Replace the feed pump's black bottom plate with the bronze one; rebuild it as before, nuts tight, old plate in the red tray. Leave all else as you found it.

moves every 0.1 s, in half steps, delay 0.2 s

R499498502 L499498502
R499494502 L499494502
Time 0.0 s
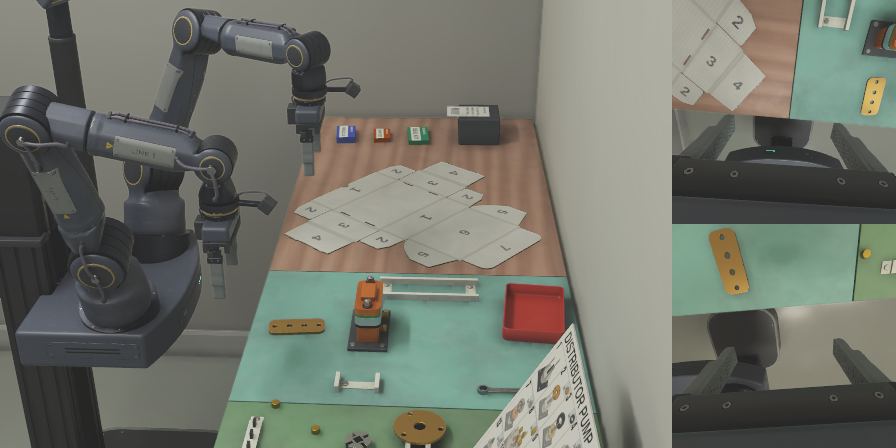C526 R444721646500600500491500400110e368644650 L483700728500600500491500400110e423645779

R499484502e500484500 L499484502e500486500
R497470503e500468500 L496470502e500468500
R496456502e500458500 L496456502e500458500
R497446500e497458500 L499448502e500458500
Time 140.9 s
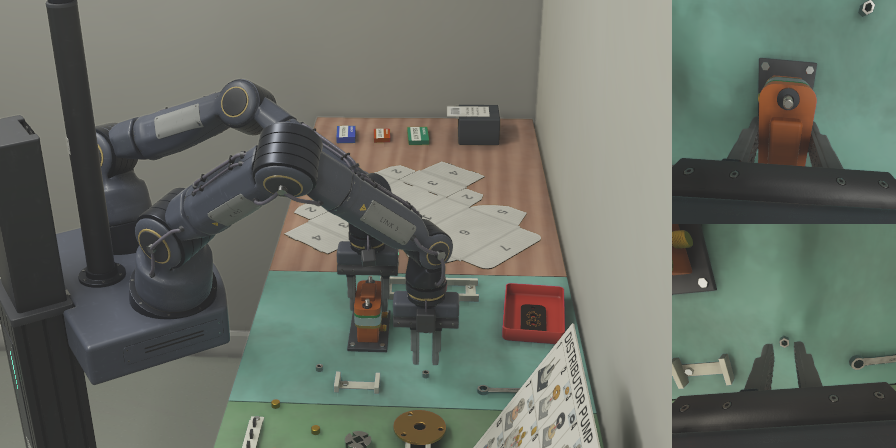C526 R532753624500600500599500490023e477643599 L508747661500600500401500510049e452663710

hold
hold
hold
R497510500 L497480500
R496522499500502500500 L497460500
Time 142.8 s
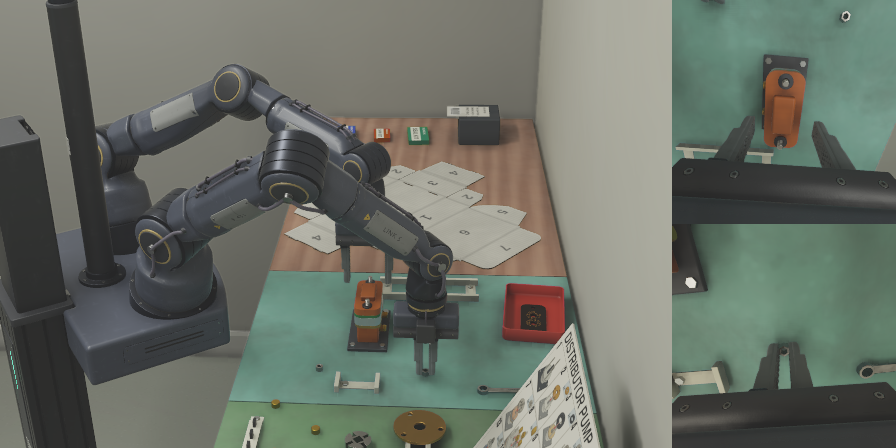C526 R532756624500600500600500491011e478645599 L508732665500600500401500510065e449654714

R478430521500422500500 L477474602
R468438533500412500500 L475476601
R462446541500406500500e468476498 L478476601
R457452547500402500500e471480497 L478474603
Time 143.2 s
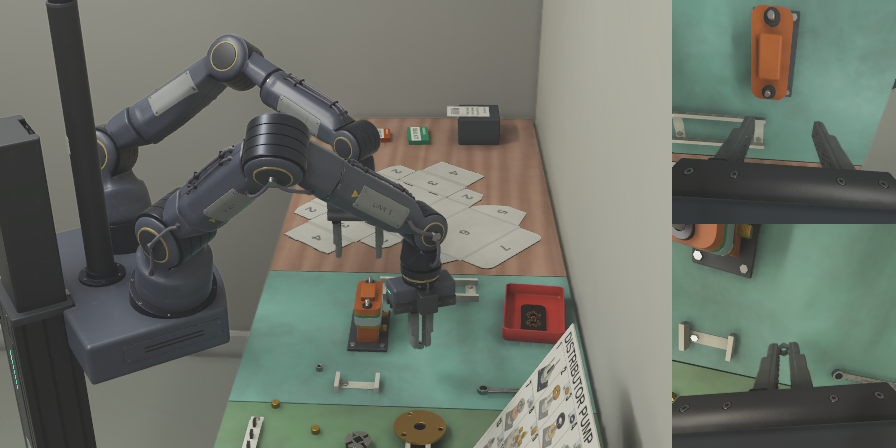C526 R528742628500600500592500540011e471638599 L503728684500600500401500510065e445644731

R454460550500404500500e476482501 L478476601
R452466554500406500500e479484504 L477476602
R449472557500404500500e485488503 L477476605
R449478557500402500500 L477476605
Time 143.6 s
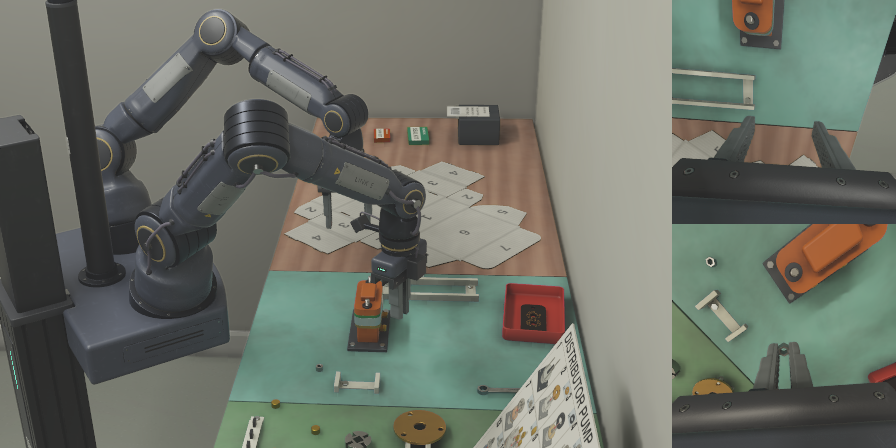C526 R519733638500600500543500590011e465633599 L499723706500600500401500510065e437637747

R452488554502404501500 L477480602
R458498546502404501500 L477482602
R472506529500408500500 L477482602
R486508512500418500500e516526480 L478484598
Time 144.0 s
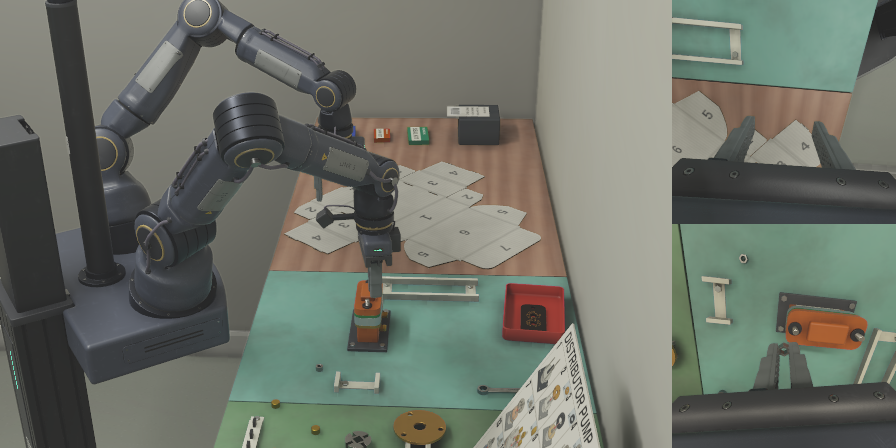C526 R509731649500600500472500596011e464632599 L494718728500600500401500510065e427632760

R495506503500448500500 L481490585
L487498564
R497498500500498500500 L490502541
R497498500 L494506521
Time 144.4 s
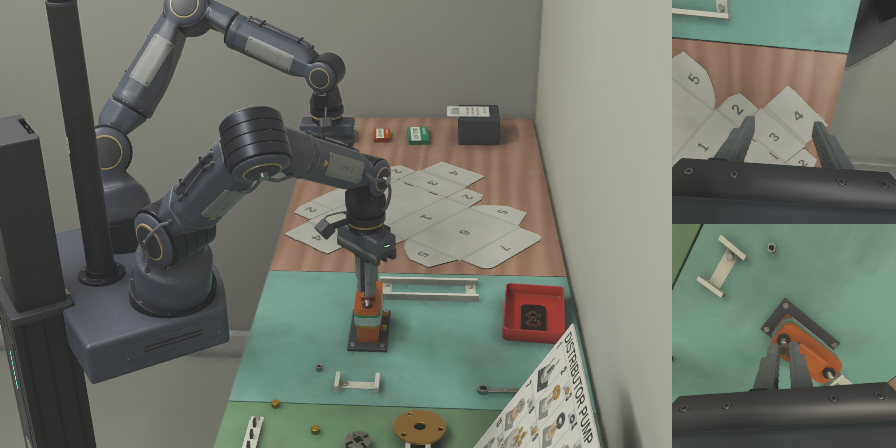C526 R507732651500600500438500578011e466636596 L490717746500600500401500510065e420630768

L495504506
hold
hold
R497506500
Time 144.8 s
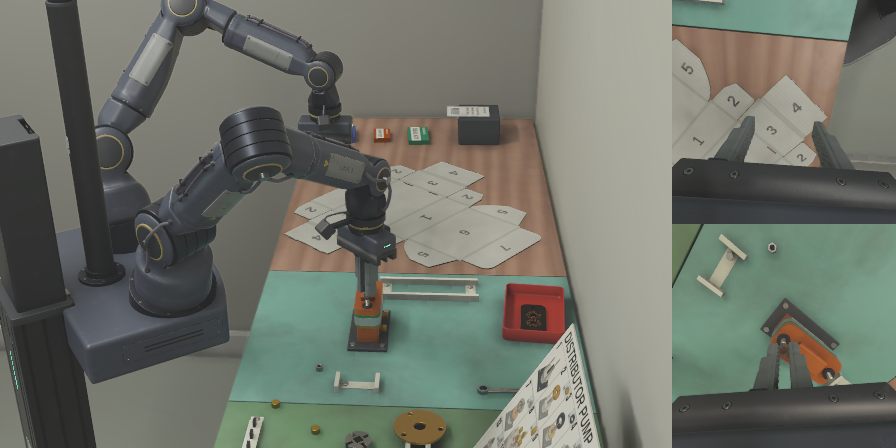C526 R507732651500600500438500578011e466636596 L489718748500600500401500510065e419630769

R499516502
R499518502
R497516500
hold
hold
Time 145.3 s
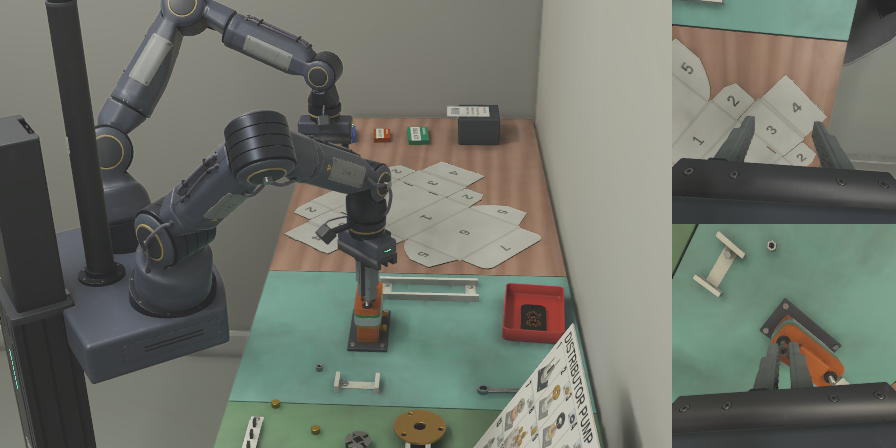C526 R507735651500600500438500578011e468638596 L489717748500600500401500510065e419630769

hold
R497502500500546500500
R497502500500592500500
R497502500500614500500
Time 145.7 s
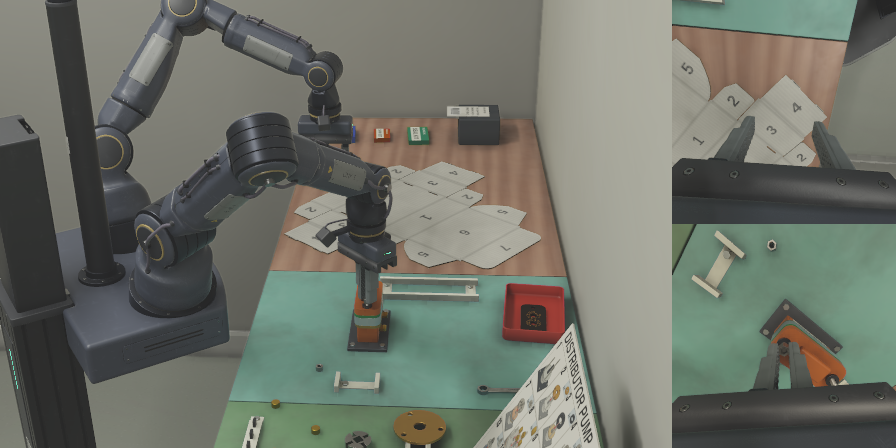C526 R507736651500600500447500585011e468637596 L489717748500600500401500510065e419630769

R497502500500614500500e495482522
R497502500500618500500
R497502500500616500500
R497502500500616500500
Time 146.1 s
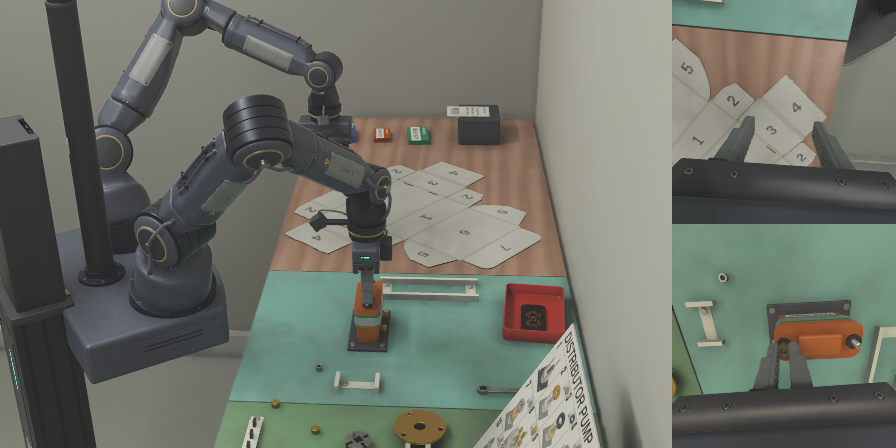C526 R507736650500600500527500596011e466632602 L489718748500600500401500510065e419630769

R496502502500616500500
R496502502500618500500e501488518
R496502502500614500500
R496502502500614500500
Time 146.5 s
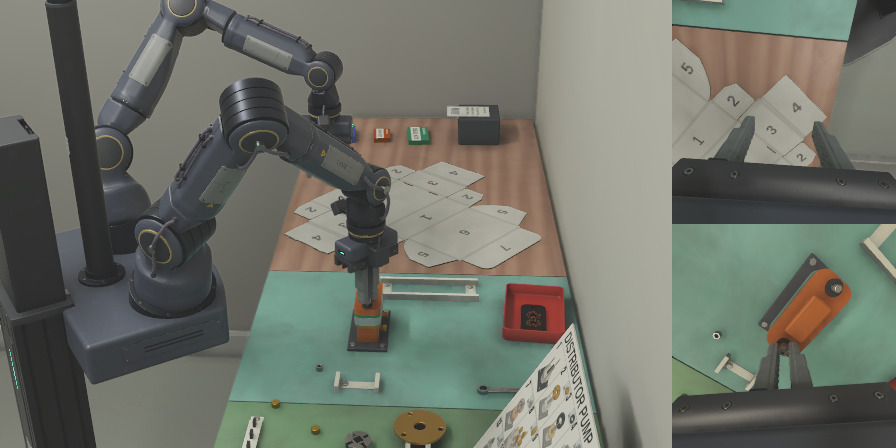C526 R507736650500600500590500543011e465628606 L489717748500600500401500510065e419630769

R496502502500614500500
R496502502500616500500
R496502502500614500500e502496514
R496502502500614500500
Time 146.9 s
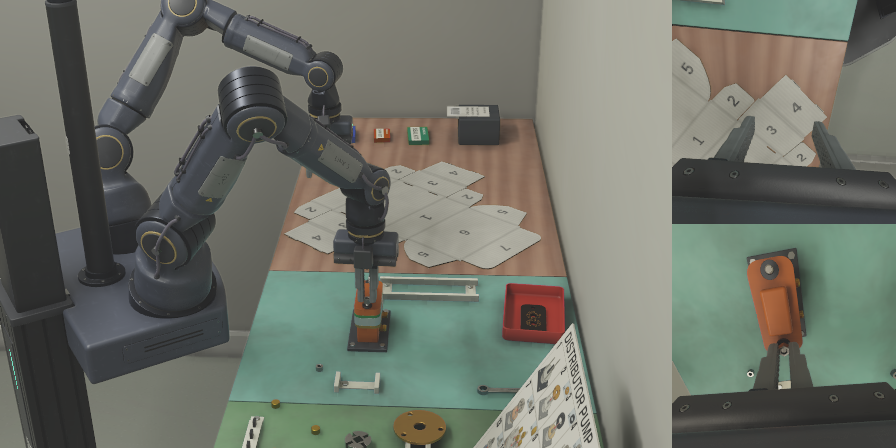C526 R507736650500600500593500462011e464625611 L489718748500600500401500510065e419630769

R496502502500614500500
R496502502500616500500
R496502502500616500500
R496502502500616500500
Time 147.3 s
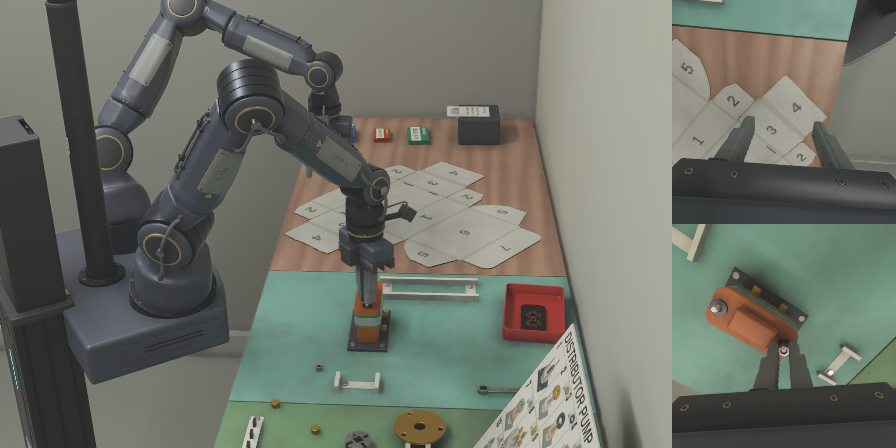C526 R507736650500600500535500406011e463623614 L489717748500600500401500510065e419630769

R497502503500616500500
R497502503500616500500e504498508
R499502502500616500500
R497502500500614500500
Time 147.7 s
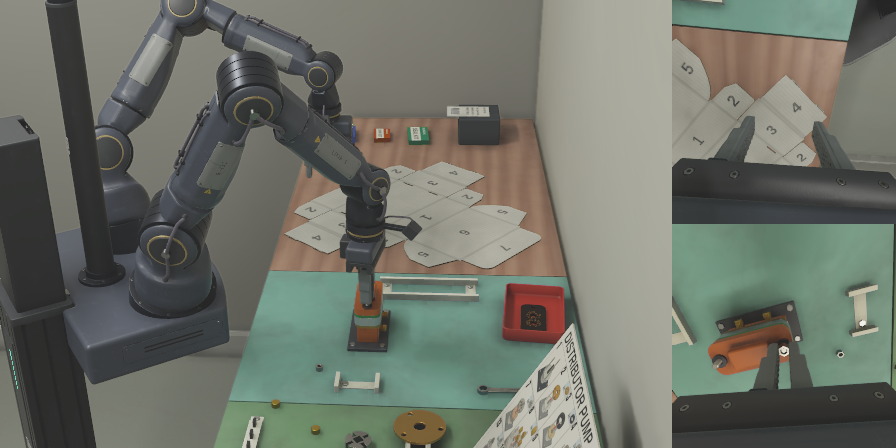C526 R507736651500600500453500412011e463622617 L489717748500600500401500510065e419630769

R497502500500614500500
R497502500500616500500
R497502500500614500500
R497502500500614500500
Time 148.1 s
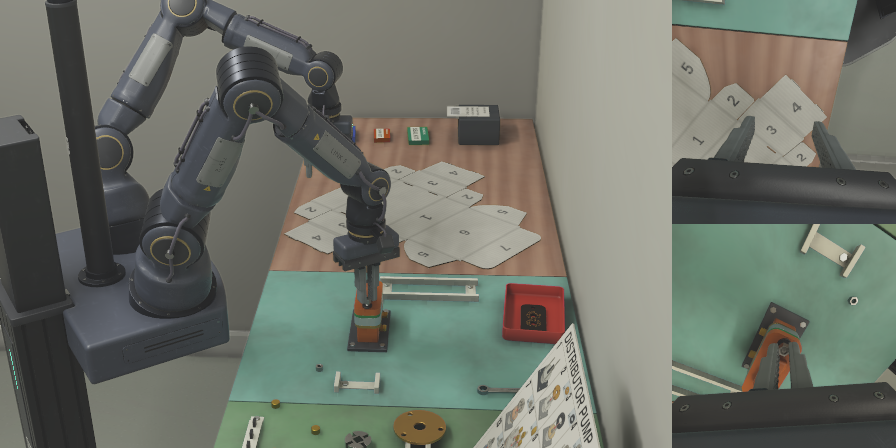C526 R507736651500600500403500476011e463621620 L489717748500600500401500510065e419630769

R497502500500618500500
R497502500500616500500e502498510
R497502500500610500510
R497500500500568500507
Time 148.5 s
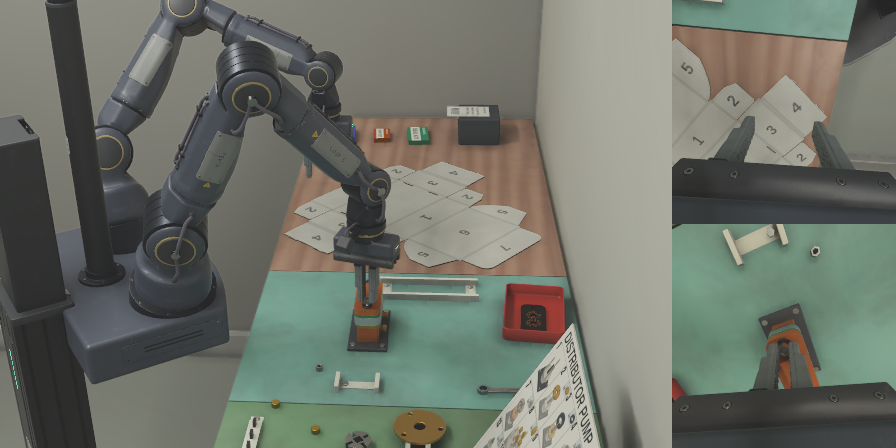C526 R507736651500600500417500556011e462620623 L489717748500600500401500510065e419630769

R497498500500528500500
hold
hold
hold
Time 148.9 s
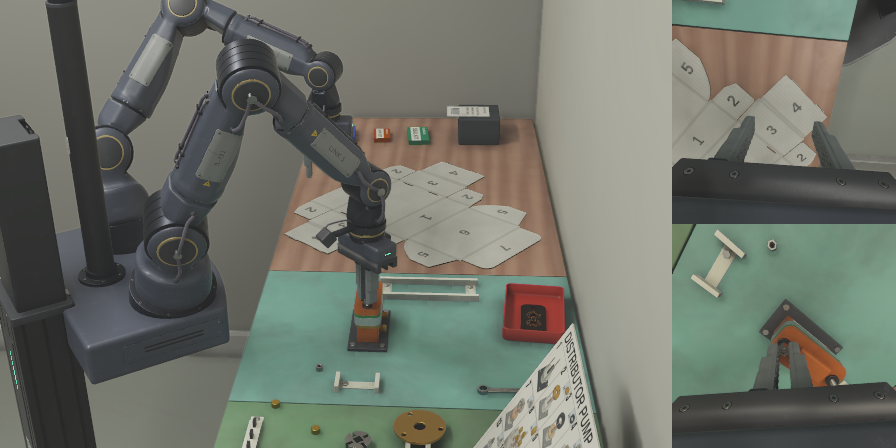C526 R507736651500600500438500578018e462619624 L489717748500600500401500510065e419630769

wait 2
R497498500500454500500
R497498500500408500500
R497498500501388498500
R497500500501384498500
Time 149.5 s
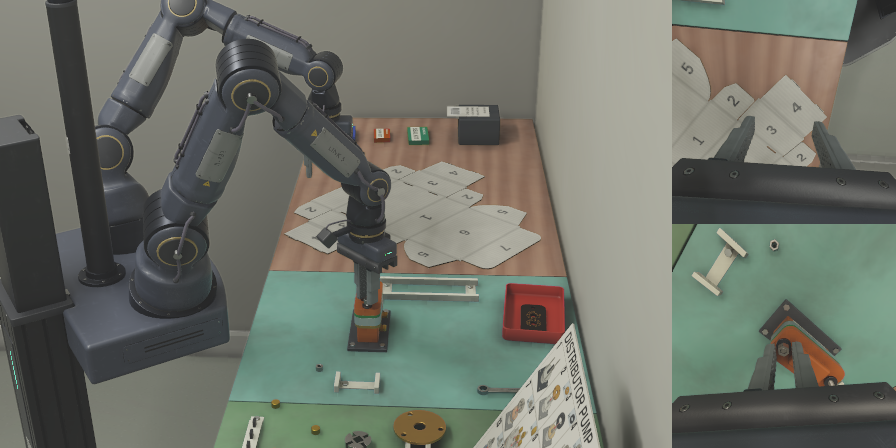C526 R507736651499600500422500563018e462620623 L489717748500600500401500510065e419630769

R497500500500386500500
R499498502500384500500
R499498502500388500500
R497498500500388500500e505508481
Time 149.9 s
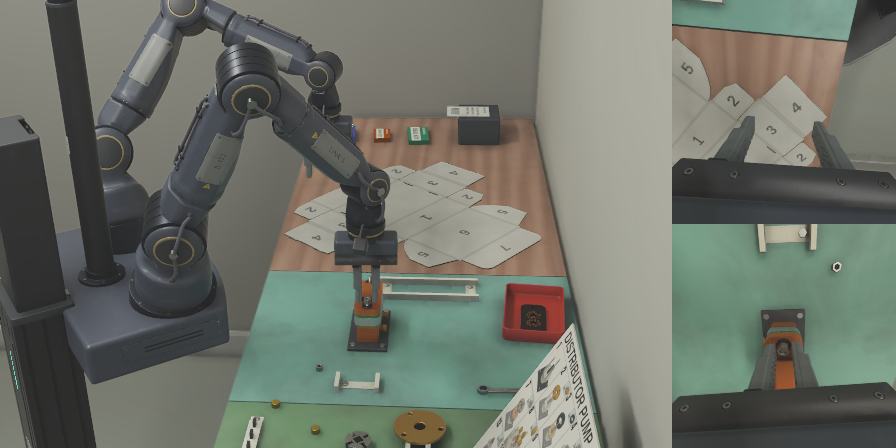C526 R507736651500600500401500483018e462621620 L489717748500600500401500510065e419630769

R498498499500384500500
R498498499500386500500
R497498500500386500500
R497500500500386500500
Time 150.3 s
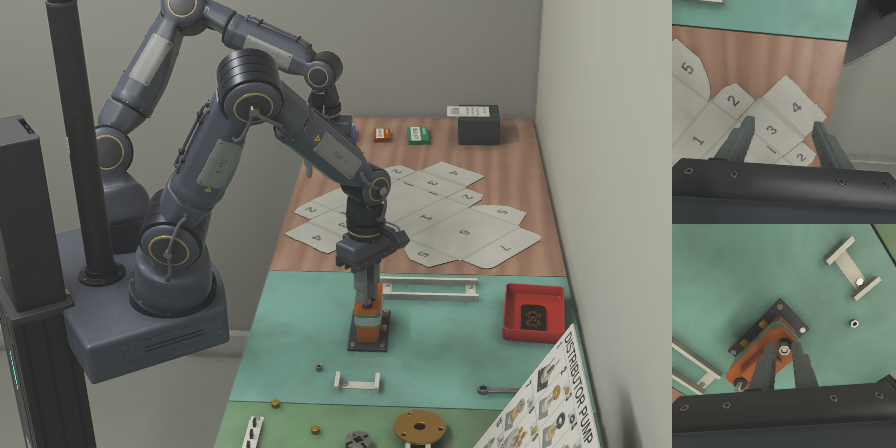C526 R507736651500600500446500416018e463622617 L489717748500600500401500510065e419630769

R497500500500386500500
R497498500500386500500
R497498500500388500500e503510480
R497498500500388500500
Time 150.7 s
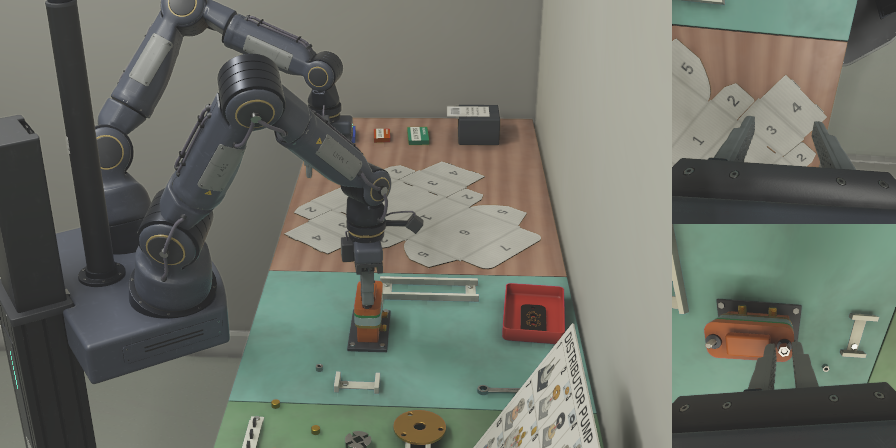C526 R507736651500600500527500404018e464623615 L489717748500600500401500510065e419630769

R497498500500386500500
R499498502501386498500
R497500500500384500500
R498500499500386500500e506514479
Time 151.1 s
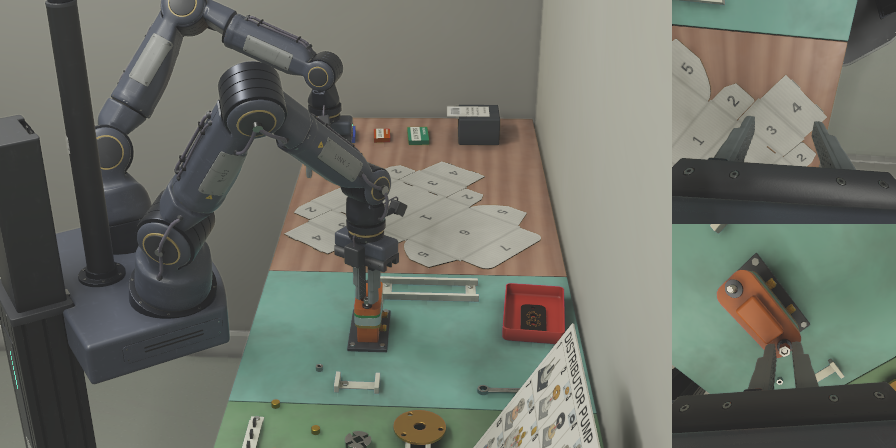C526 R507736651500600500589500454018e464625611 L489717748500600500401500510065e419630769

R498498499500388500500
R497498500500388500500
R497498500500388500500
R497498500501386498500e504518475
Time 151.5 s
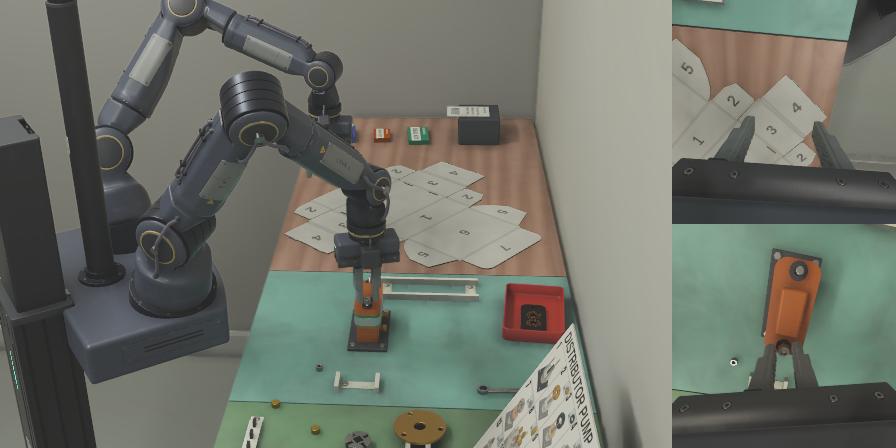C526 R507736651500600500593500536018e465628607 L489717748500600500401500510065e419630769

R497498500501384498500
R497498500500386500500
R499498502500386500500
R497498500500386500500e509526473
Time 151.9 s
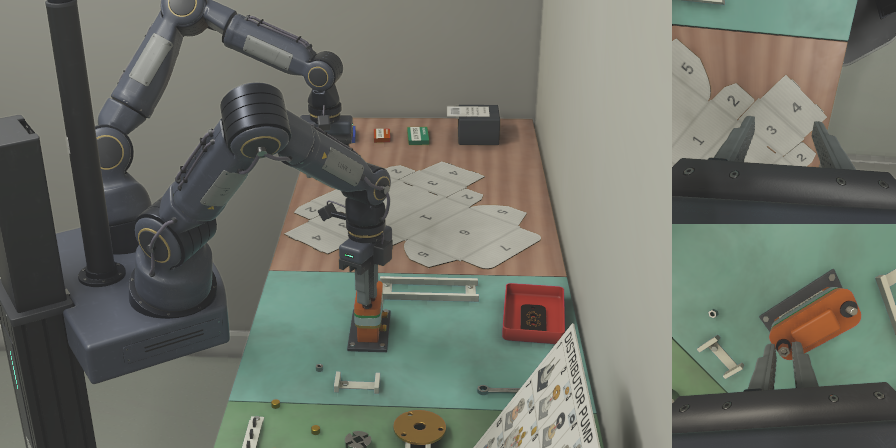C526 R507736651500600500536500593018e466631602 L489717748500600500401500510065e419630769

R497498500500386500500
R497500500500392500500
R497500500500432500500
hold
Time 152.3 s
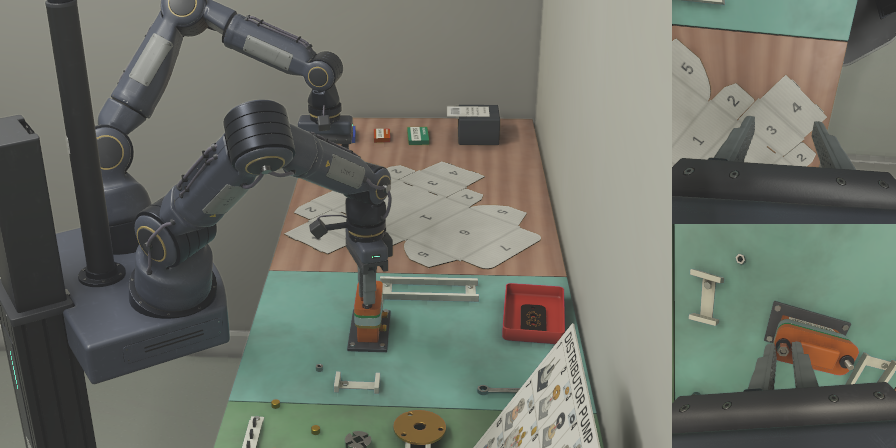C526 R507736651499600500455500589018e468636597 L489717748500600500401500510065e419630769

R497498500
R497498500501500498482
hold
hold
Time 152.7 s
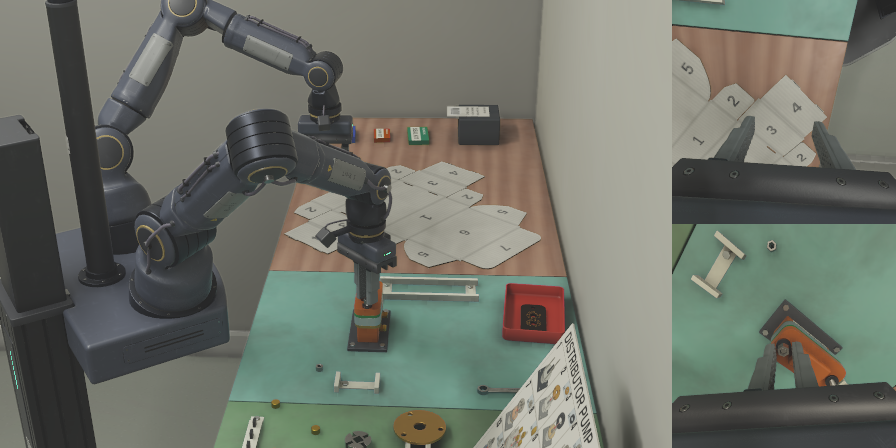C526 R507736651500600500438500578018e467637596 L489717748500600500401500510065e419630769

hold
hold
hold
R497498503500548500500
R497498503500594500500
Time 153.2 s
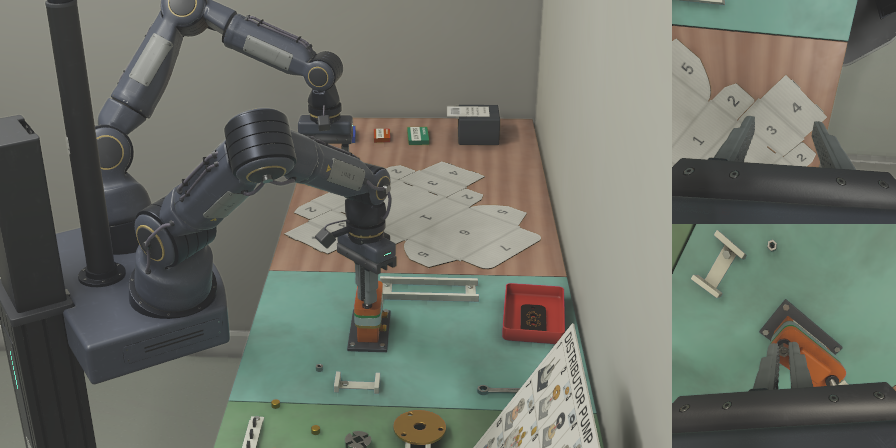C526 R507736650500600500438500578011e467637596 L489717748500600500401500510065e419630769

R499498502500614500500e497480523
R499498502500614500500
R499498502500614500500
R499498502500612500500
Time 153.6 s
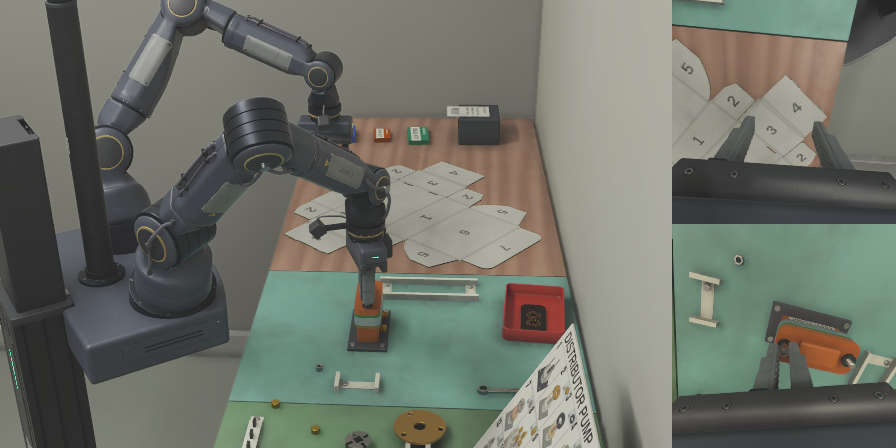C526 R507736651500600500498500600011e466632601 L489717748500600500401500510065e419630769

R497498500500612500500
R497498500500614500500e499488517
R497498500500614500500
R497498500500612500500
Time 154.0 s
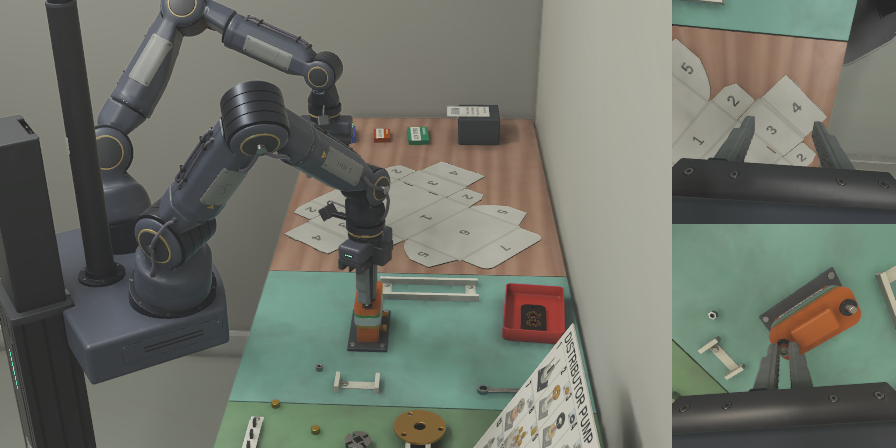C526 R507736651500600500573500569011e465628606 L489718748500600500401500510065e419630769

R497498500500616500500
R497498500500614500500
R497498500500612500500
R497498500500614500500e498494512
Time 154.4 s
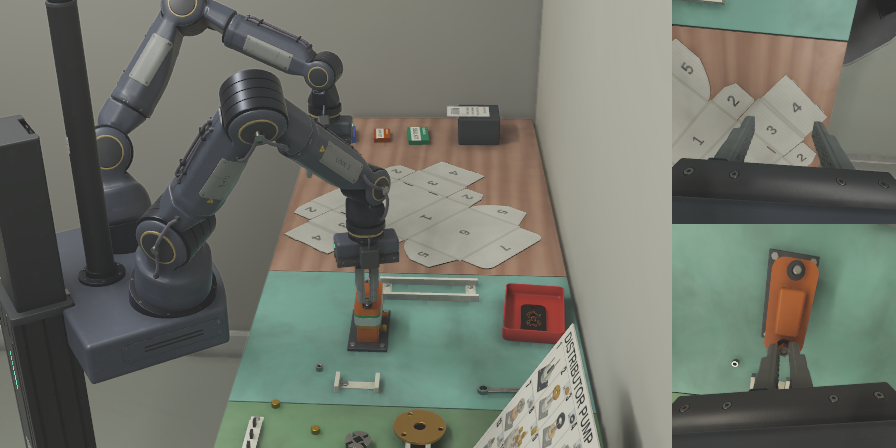C526 R507736651500600500600500492011e464626610 L489718748500600500401500510065e419630769

R497498500500612500500
R497498500500614500500
R496498502500614500500
R496498502500614500500
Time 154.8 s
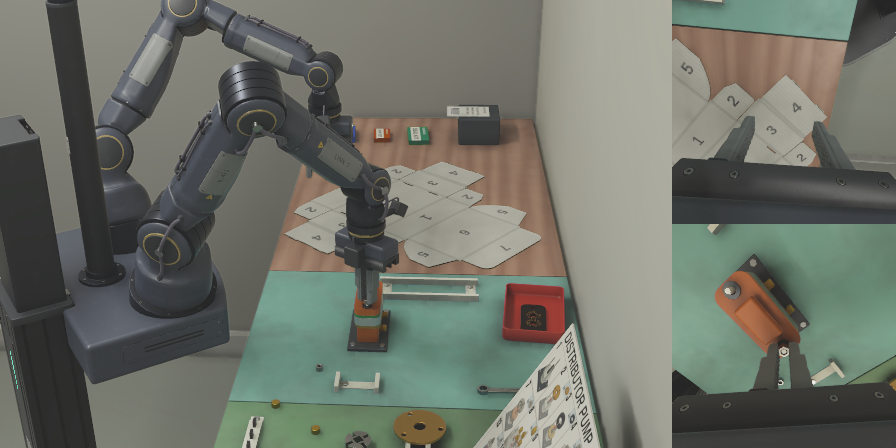C526 R507736651500600500562500421011e464624614 L489718748500600500401500510065e419630769

R496498502500614500500
R496498502500612500500
R496498502500616500500e501496508
R496498502500616500500
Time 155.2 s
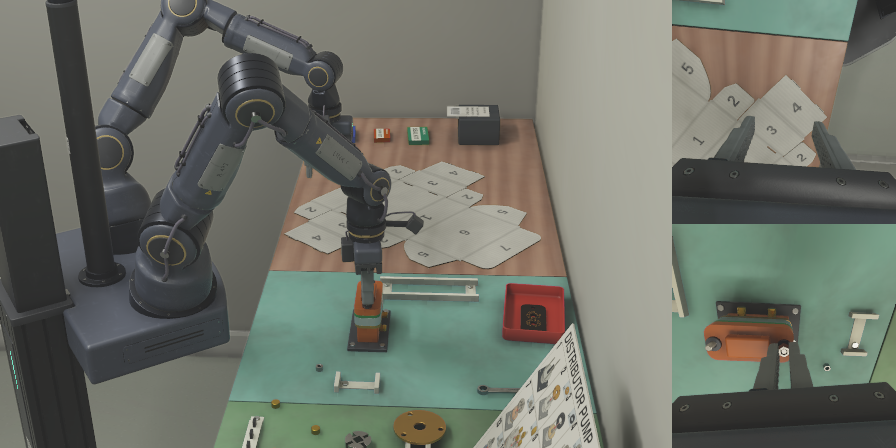C526 R507736650500600500483500401011e463622617 L489717748500600500401500510065e419630769

R496498502500616500500
R496498502500612500500
R496498502500614500500
R496498502500616500500
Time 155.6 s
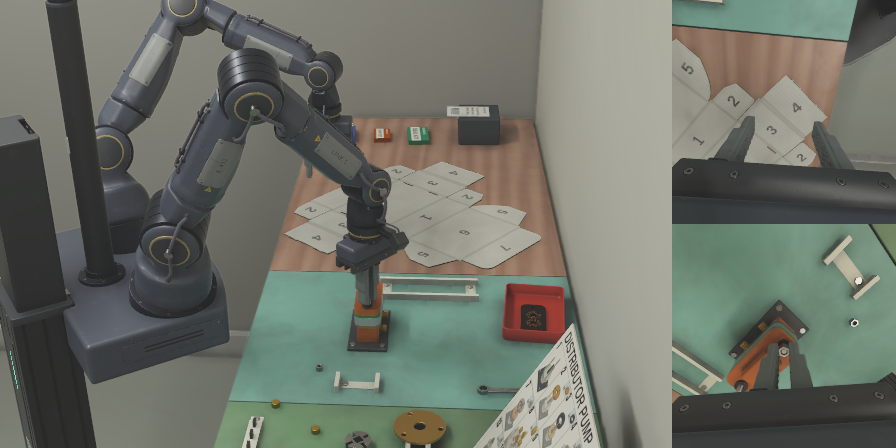C526 R507736650500600500415500447011e463621620 L489717748500600500401500510065e419630769

R496498502500614500500
R496498502500614500500e501498508
R497498503500614500500
R497498503500606500510
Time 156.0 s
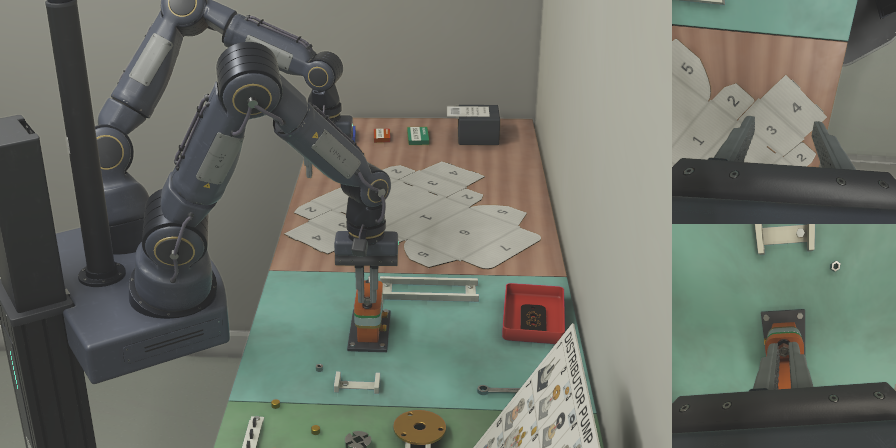C526 R507736650500600500404500528011e462620622 L489717748500600500401500510065e419630769

R497498503500566500507
R497496503500526500500
hold
hold
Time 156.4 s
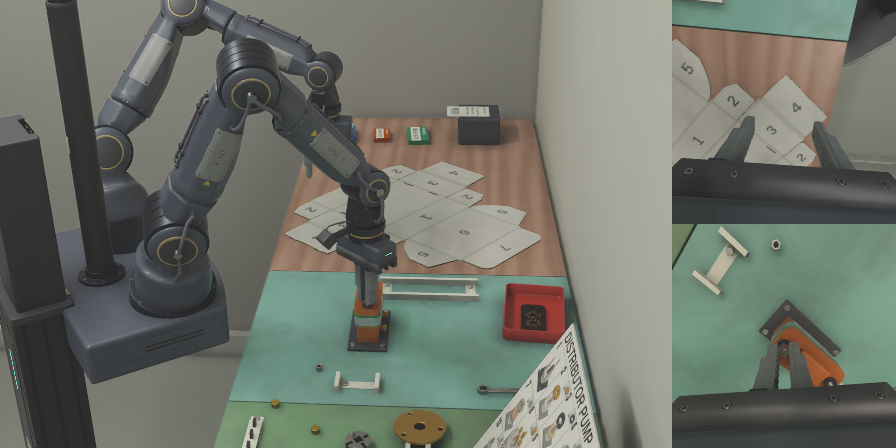C526 R507736650500600500438500578011e462619624 L489717748500600500401500510065e419630769

hold
hold
hold
hold
R498500499500454500500
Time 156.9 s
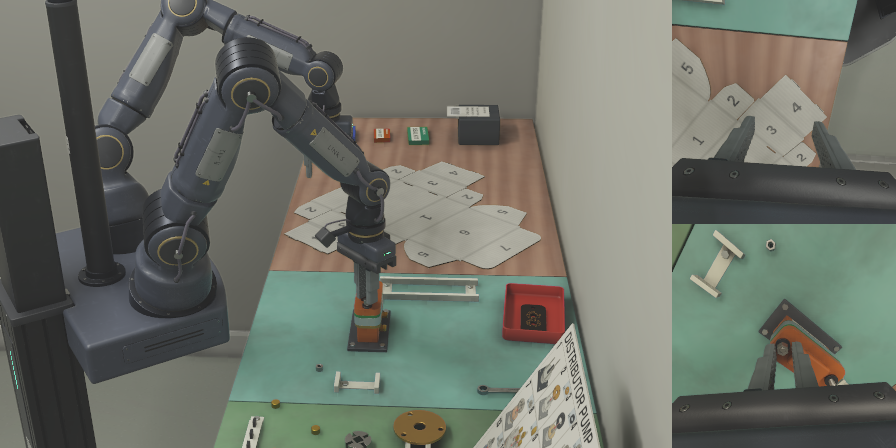C526 R507736651500600500438500578018e462619624 L489717748500600500401500510065e419630769

R498500499501408498500
R497498500501386498500
R497498500501388498500
R497498500501386498500
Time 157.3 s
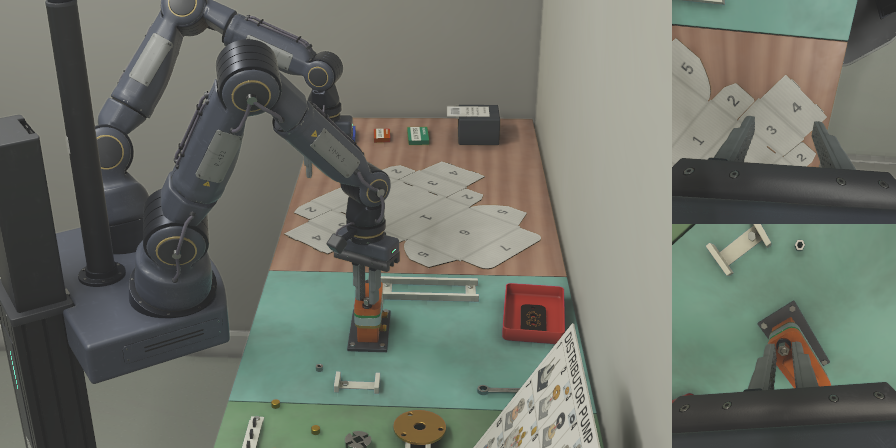C526 R507736651500600501407500536018e462620622 L489717748500600500401500510065e419630769

R497500500501384498500e503510480
R497500500501386498500
R498498499501388498500
R498498499501386498500
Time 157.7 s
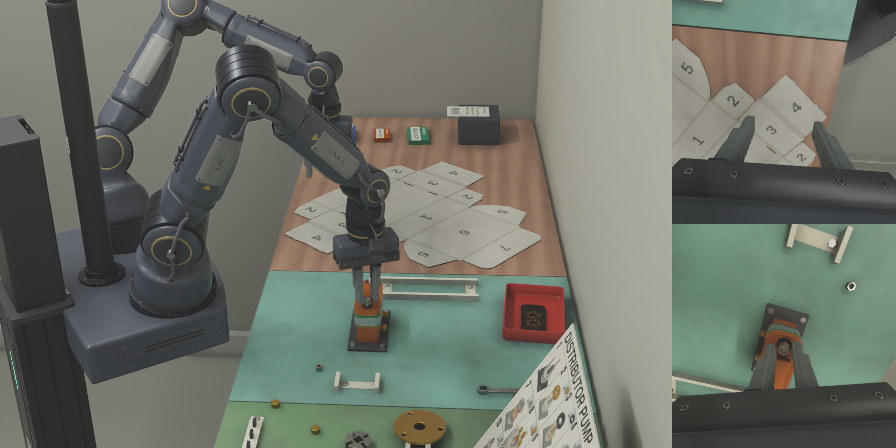C526 R507737651500600502411501454018e462621619 L489718748500600500401500510065e419630769

R497498500501386496500
R497500500501388496500
R497498500501388496500
R497498500501388496500e505510478
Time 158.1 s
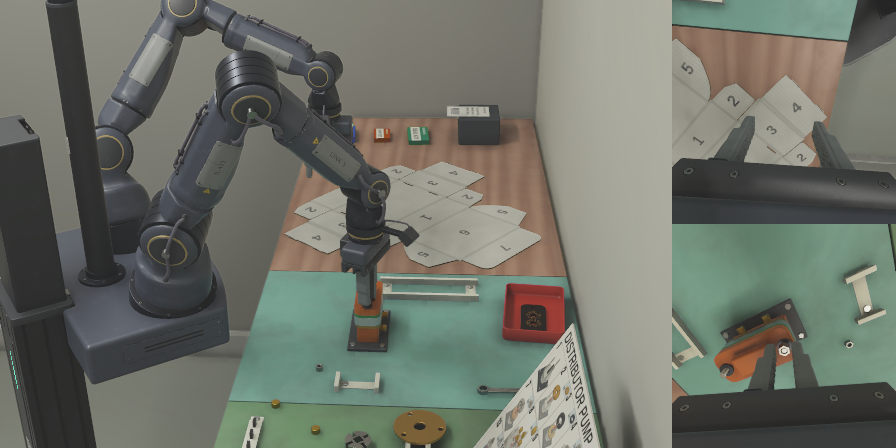C526 R507736651500600503475503403018e462622616 L489717748500600500401500510065e419630769

R497498500501386496500
R498500499501384496500
R497500500501386496500
R497498500499388494500
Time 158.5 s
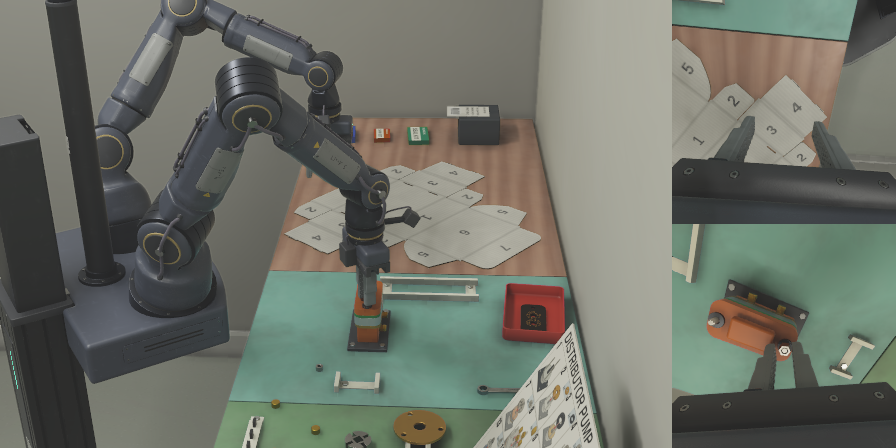C526 R507736651501600504555503417018e463624612 L489717748500600500401500510065e419630769

R497498500501386493500
R497498500502384494500e503516477
R497500500501386493500
R500500500501388493500
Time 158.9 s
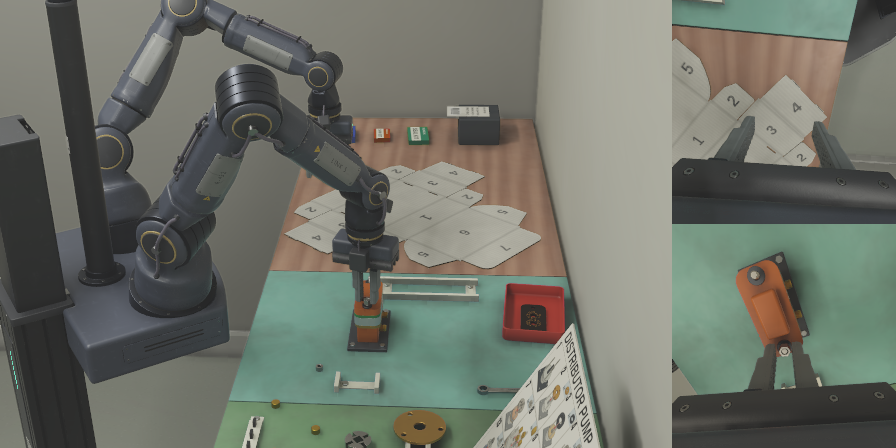C526 R507736651500600506599500485018e463626608 L489718748500600500401500510065e419630769

R499498502501384493500
R497498500501386493500
R497498500499386492500e503520474
R497498500501388493500
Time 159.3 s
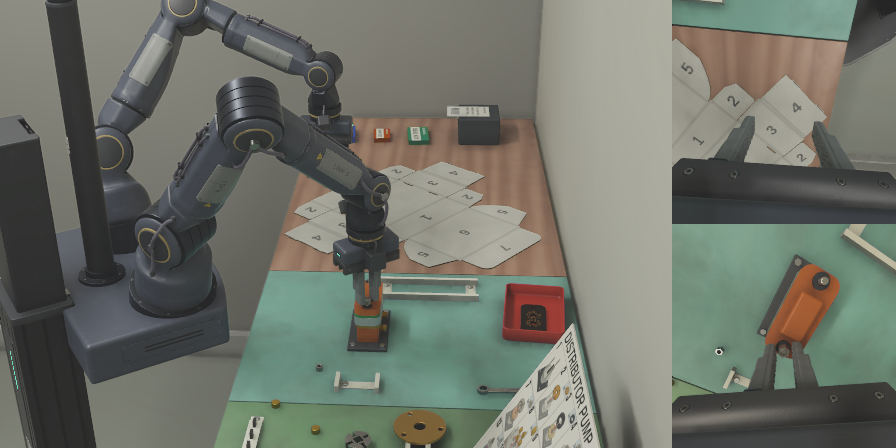C526 R507737651501600507577495563018e463629604 L489717748500600500401500510065e419630769

R497500500502386491500
R497500500500386490500
R497498500500384490500e505528468
R497498500500386490500
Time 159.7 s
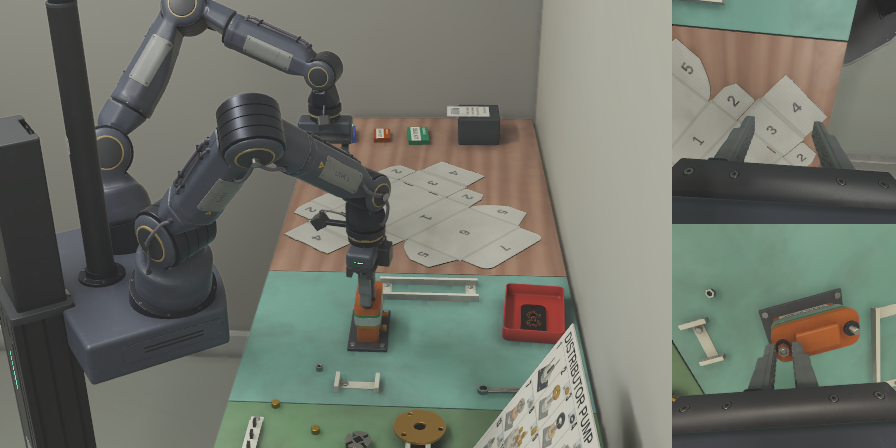C526 R507737651501600508505492600018e464633598 L489717748500600500401500510065e419630769

R498498499502396491482
R497498500499434494500
R499498502500476497500
hold
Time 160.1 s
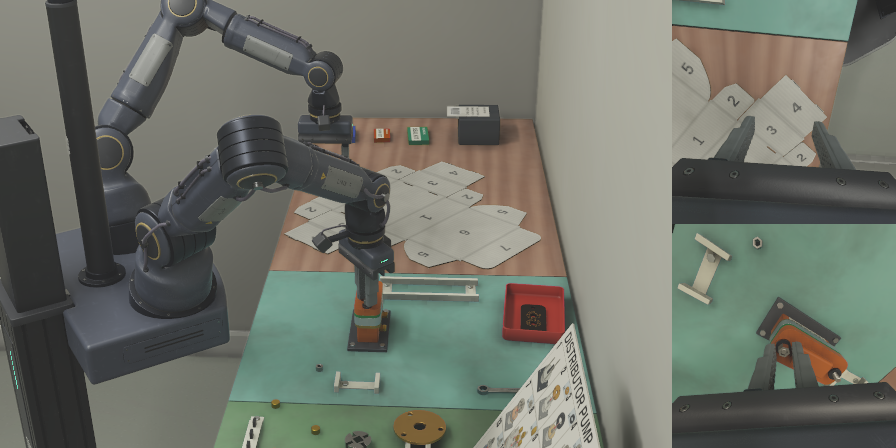C526 R507737650501600509439493579018e465638593 L489717748500600500401500510065e419630769

hold
hold
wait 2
R497500500502546504500
R497500500501592508500
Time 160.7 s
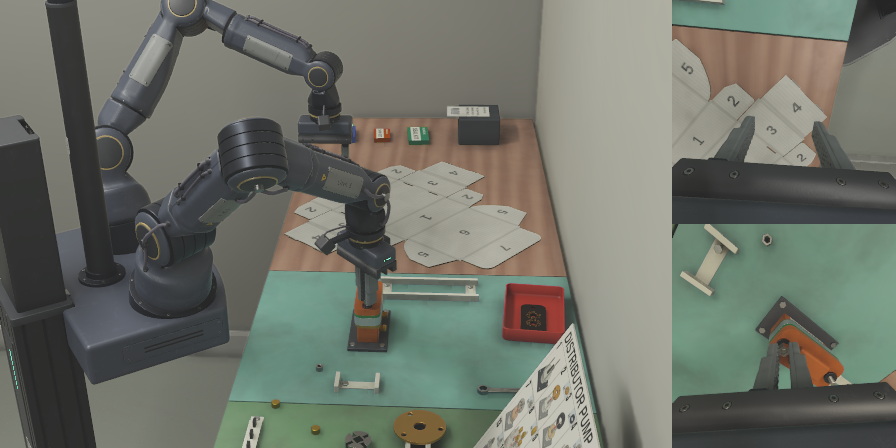C526 R507737651501600509438494578011e465638592 L489717748500600500401500510065e419630769

R496500502501612511500e498476524
R496500502501614511500
R496500502503614513500
R496500502504612511500
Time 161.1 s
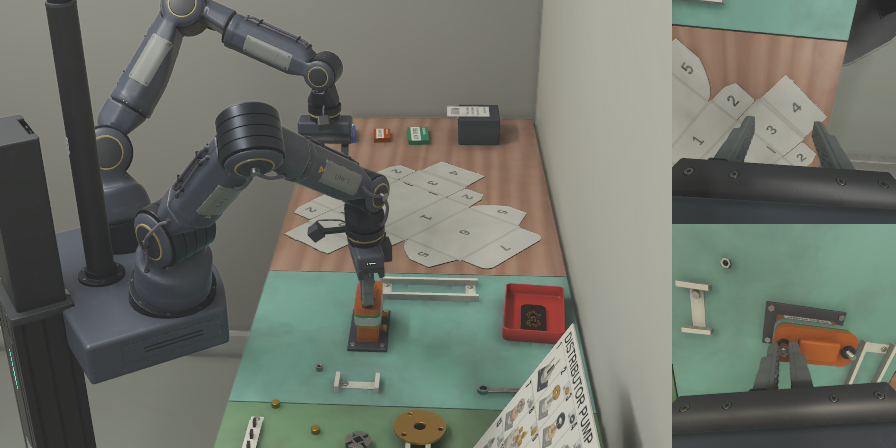C526 R507737651502600508508492599011e464633598 L489717748500600500401500510065e419630769

R496500502502614510500
R496500502502614510500e499488520
R496500502504614511500
R497500500503614513500
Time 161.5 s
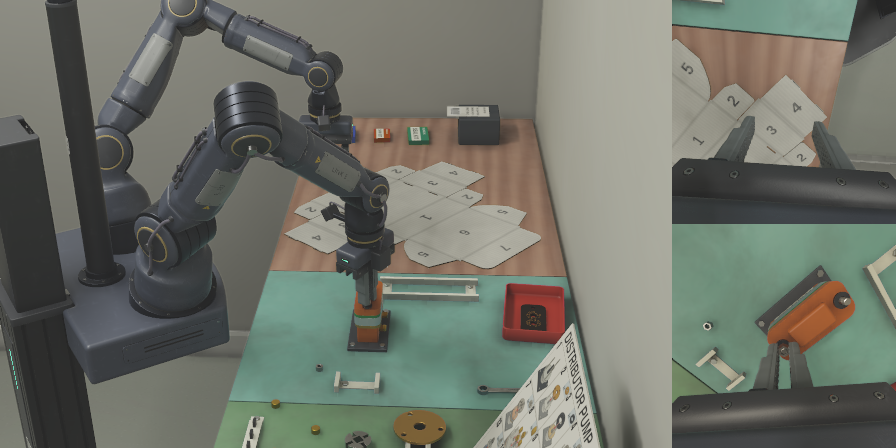C526 R507737651502600508579494561011e463628604 L489718748500600500401500510065e419630769

R497500500501614511500
R497500500501614511500
R496500502501614511500
R496498502501614511500
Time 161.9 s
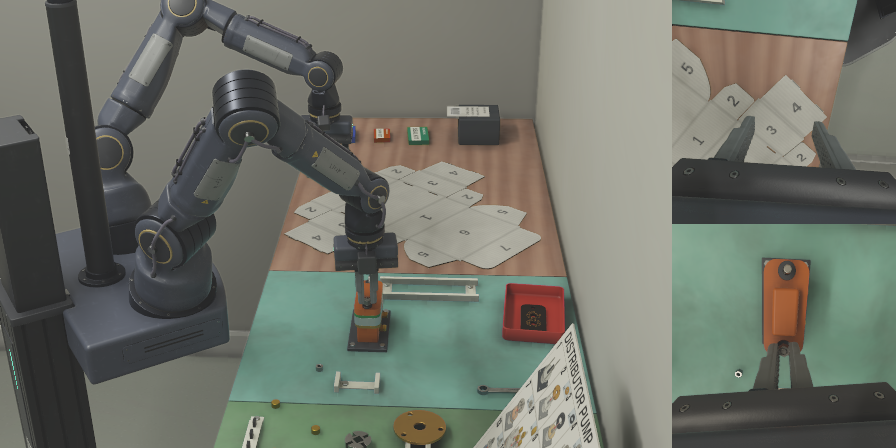C526 R507737651502600509598500482011e462625608 L489717748500600500401500510065e419630769

R496498502503614513500e504496511
R497498500503614513500
R497498500503614513500
R497498500504614511500
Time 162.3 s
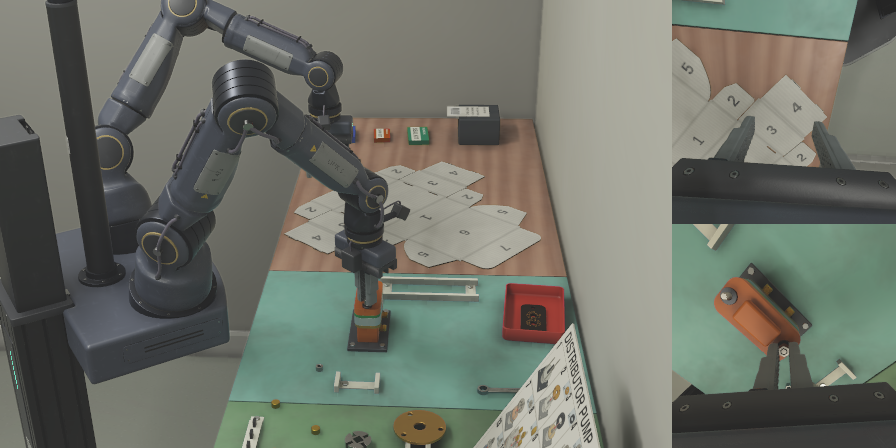C526 R507737651502600508553506415011e462623612 L489717748500600500401500510065e419630769

R497498500504612511500
R497498500504612511500
R497498500504614511500
R497498500502614510500e501498508
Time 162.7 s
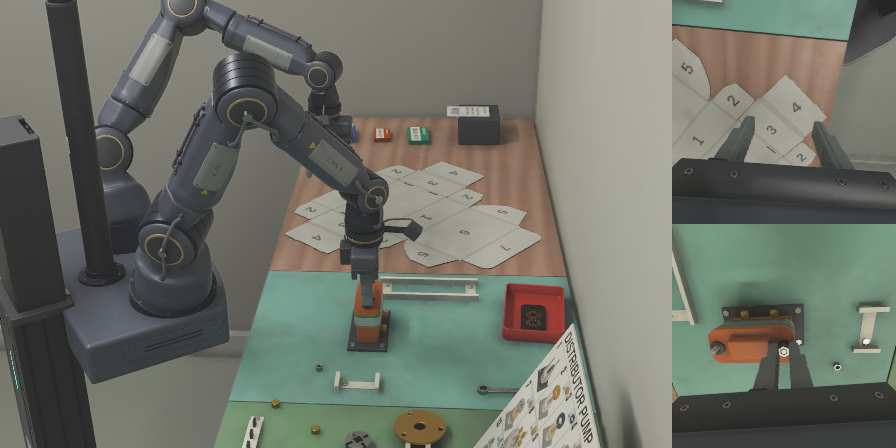C526 R507737651501600508473508404011e461622615 L489717748500600500401500510065e419630769

R497498500502612510500
R497498500502614510500
R497498500501614511500
R497500500501612511500
